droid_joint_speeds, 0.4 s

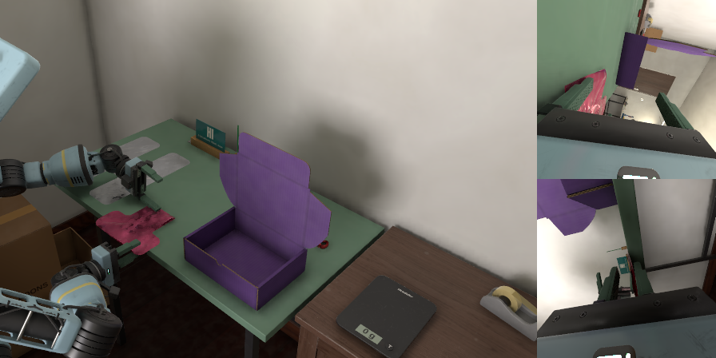R joints 86 18 -110 101 -43 -76 19, 524 28 9, 94 35 -3, -2 -3 -100, 26. L joints 63 29 -23 73 -70 59 14, 639 173 68, 37 -91 -18, 6 -17 98, 110. Torso joints 374. Base. Camera 279 -1079 1000, 42 71 -56, 87 -48 5

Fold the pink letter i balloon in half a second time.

[0.00, 0.00, 0.00, 0.00, 0.00, 0.00, 0.00, 0.81, 0.00, 0.00, 0.00, 0.00, 0.00, 0.00, 0.00, 0.00, 0.000, 0.000, 0.000, 0.000]
